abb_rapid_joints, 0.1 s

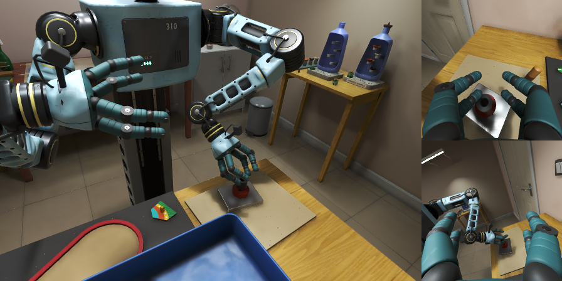R joints 19 27 15 113 113 -90 68, 430 -173 1221, 12 99 -7, 92 -13 -37, 112, tips 19 -66 131, 19 66 131, -19 66 131, -19 -66 131. L joints 88 15 -130 122 25 -97 -131, 435 95 926, 79 21 -58, 26 -97 0, 33, tips 19 25 130, 19 -25 130, -19 -25 131, -19 25 131. Torso joints 765. Base. Camera 786 -304 1381, -66 50 -55, 58 81 5
T_ROB_R: MoveAbsJ [19.1,27.1,14.8,113.2,112.9,-90.0,67.9], vmax, fine, tool0;
T_ROB_R: g_MoveTo 111.7;
T_ROB_R: Set_thumb [18.6,-65.9,131.2];
T_ROB_R: Set_index [18.6,65.7,131.2];
T_ROB_R: Set_middle [-18.6,65.7,131.2];
T_ROB_R: Set_ring [-18.6,-65.7,131.2];
T_ROB_L: MoveAbsJ [88.5,15.3,-129.8,121.6,25.4,-97.3,-131.2], vmax, fine, tool0;
T_ROB_L: g_MoveTo 33.3;
T_ROB_L: Set_thumb [18.7,24.9,130.3];
T_ROB_L: Set_index [18.6,-24.6,130.4];
T_ROB_L: Set_middle [-18.6,-24.9,130.6];
T_ROB_L: Set_ring [-18.6,24.7,130.6];
Set_torso [765.3];
Set_base [0.0,0.0,0.0];

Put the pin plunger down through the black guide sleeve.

T_ROB_R: MoveAbsJ [19.2,27.1,14.8,113.1,112.9,-90.0,67.9], vmax, fine, tool0;
T_ROB_L: MoveAbsJ [88.8,10.7,-125.3,112.5,29.5,-93.9,-136.3], vmax, fine, tool0;
T_ROB_L: g_MoveTo 30.3;
T_ROB_L: Set_thumb [18.8,24.3,130.3];
T_ROB_L: Set_index [18.6,-23.3,130.2];
T_ROB_L: Set_middle [-18.6,-23.5,131.2];
T_ROB_L: Set_ring [-18.6,23.3,131.2];
